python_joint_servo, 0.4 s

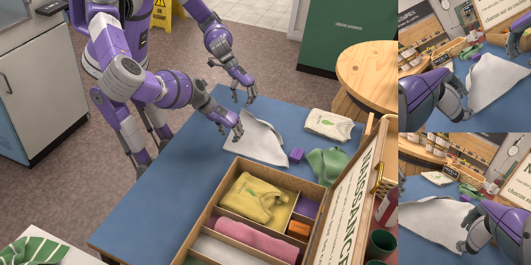R joints 98 48 -120 116 11 -50 107, 463 -121 865, 9 17 -98, 99 9 10, 31, tips 15 24 124, 21 70 125, 4 70 125, -13 71 122. L joints 39 37 -52 121 6 -71 62, 432 70 868, 10 -16 -98, -99 5 -11, 32, tips 15 -23 124, 21 -70 125, 4 -70 125, -12 -71 121. Torso joints 486. Base. Camera 785 -1007 1699, -33 67 -66, 89 45 0
right.servo_j([1.706, 0.838, -2.102, 2.022, 0.186, -0.867, 1.867])
right.gripper.move(0.031)
right.move_thumb(0.015, 0.024, 0.124)
right.move_index(0.021, 0.070, 0.125)
right.move_middle(0.004, 0.070, 0.125)
right.move_ring(-0.013, 0.071, 0.122)
left.servo_j([0.673, 0.641, -0.908, 2.112, 0.108, -1.233, 1.086])
left.gripper.move(0.032)
left.move_thumb(0.015, -0.023, 0.124)
left.move_index(0.021, -0.070, 0.125)
left.move_middle(0.004, -0.070, 0.125)
left.move_ring(-0.012, -0.071, 0.121)
torso.move(0.486)
base.move(0.000, 0.000, 0.000)

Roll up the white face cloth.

right.servo_j([1.656, 0.798, -2.095, 1.959, 0.156, -0.831, 1.864])
right.gripper.move(0.032)
left.servo_j([0.685, 0.489, -0.937, 1.972, 0.010, -1.269, 1.127])
left.gripper.move(0.033)
left.move_thumb(0.015, -0.022, 0.124)
left.move_middle(0.004, -0.071, 0.125)
